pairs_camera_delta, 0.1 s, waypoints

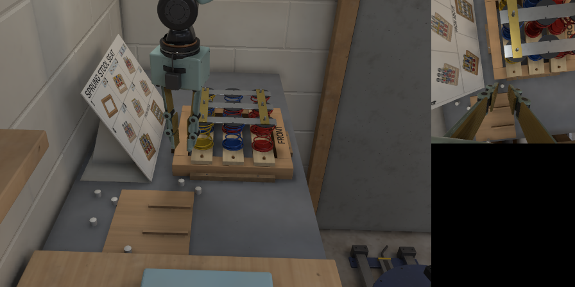R -84 -11 1090, -2 83 56, 96 16 -21, 30. Base. Camera 1575, 2 -84 -55

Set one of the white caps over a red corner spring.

position x=-6 y=+70 z=+26 rotation rx=-0.7 ry=+0.2 rz=+0.9 | base forward=+0 left=+0 turn_left=+0.0
